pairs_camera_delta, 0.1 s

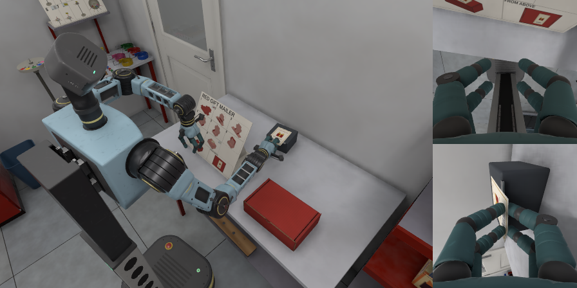R 280 -11 1283, 53 -41 74, -9 84 53, 0, tips 19 -6 131, 19 7 130, -19 7 130, -19 -6 130. L -105 8 1175, 8 71 70, 75 41 -51, 35, tips 19 26 132, 19 -26 131, -19 -26 131, -19 26 131. Base. Camera 991, -8 -71 -70

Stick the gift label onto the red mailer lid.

R: position x=+0 y=+1 z=+1 rotation rx=+0.0 ry=-0.1 rz=+0.1 grip=+1 thumb thumb_x=+0 thumb_y=+9 thumb_z=-5 index index_x=+0 index_y=-13 index_z=-6 middle middle_x=+0 middle_y=-14 middle_z=-6 ring ring_x=+0 ring_y=+10 ring_z=-4 | L: position x=+0 y=+0 z=+0 rotation rx=+0.1 ry=-0.1 rz=+0.1 grip=+1 thumb thumb_x=+0 thumb_y=+0 thumb_z=+0 index index_x=+0 index_y=-1 index_z=+0 middle middle_x=+0 middle_y=+0 middle_z=+1 ring ring_x=+0 ring_y=+0 ring_z=+0 | base forward=+0 left=+0 turn_left=+0.0
